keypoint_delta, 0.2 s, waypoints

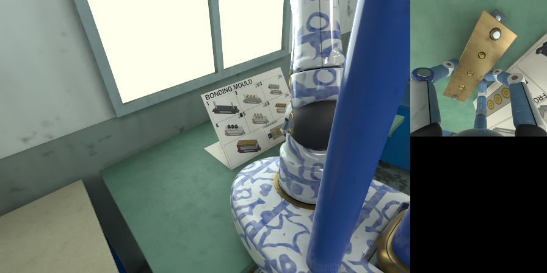R 291 487 717, 3 100 1, -61 1 80, 40, tips 0 -48 146, 9 15 141, -10 15 142. Base. Camera 1375, -6 52 85, 99 12 0

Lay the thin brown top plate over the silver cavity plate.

R501503499490500510507500489t500499500i499500500m501500500 B500500500
